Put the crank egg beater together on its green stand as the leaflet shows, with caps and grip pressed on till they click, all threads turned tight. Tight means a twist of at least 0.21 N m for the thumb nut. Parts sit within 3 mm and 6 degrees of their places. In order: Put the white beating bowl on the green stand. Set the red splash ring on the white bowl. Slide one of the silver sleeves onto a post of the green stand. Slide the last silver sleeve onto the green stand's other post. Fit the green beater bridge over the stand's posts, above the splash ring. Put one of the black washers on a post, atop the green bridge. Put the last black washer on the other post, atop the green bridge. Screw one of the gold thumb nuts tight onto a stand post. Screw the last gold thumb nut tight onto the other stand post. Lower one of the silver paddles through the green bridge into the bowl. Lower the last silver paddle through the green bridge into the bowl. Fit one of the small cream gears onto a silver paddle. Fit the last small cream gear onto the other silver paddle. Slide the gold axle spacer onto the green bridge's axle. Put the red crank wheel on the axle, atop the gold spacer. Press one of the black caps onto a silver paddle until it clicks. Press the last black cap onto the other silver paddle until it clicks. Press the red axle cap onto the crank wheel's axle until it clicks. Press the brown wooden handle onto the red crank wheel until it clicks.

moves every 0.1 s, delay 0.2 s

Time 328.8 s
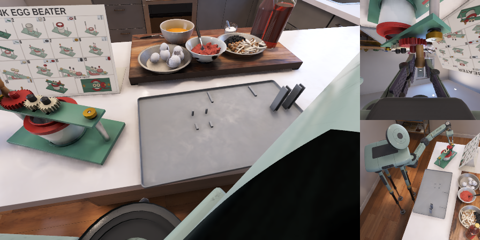C550 R385558327580536548449500586023e400570244 E460550

hold
hold
hold
hold
R500496500500500500521
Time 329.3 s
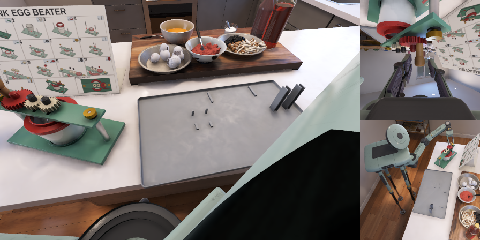C550 R385558327580535548449499586039e400570244 E460550

R500487500
R501476500
R501466500
R500464500
R500471500
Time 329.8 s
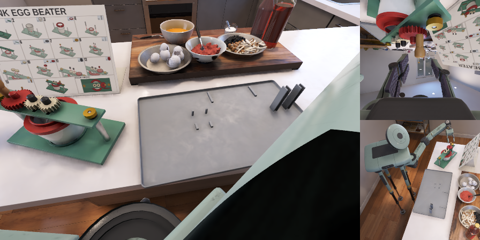C550 R385549327580535548449499586060e400565247 E460550

R500483500
R500493500
hold
hold
hold
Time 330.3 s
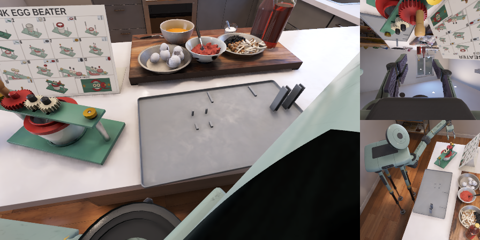C550 R385540327580535548449499586060e401559250 E460550

hold
hold
hold
hold
hold
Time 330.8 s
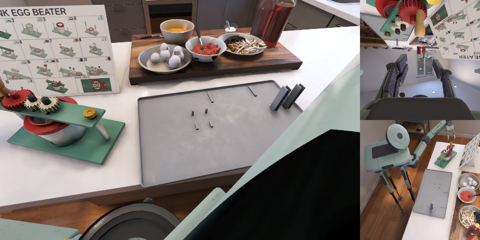C550 R385540327580535548449499586060e401559250 E460550

hold
hold
hold
hold
hold
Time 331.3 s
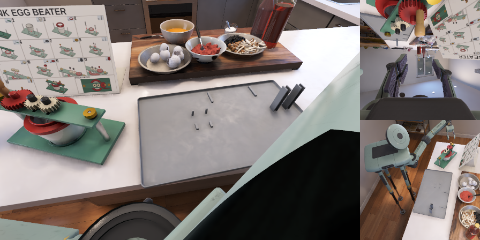C550 R385540327580535548449499586060e401559250 E460550

done
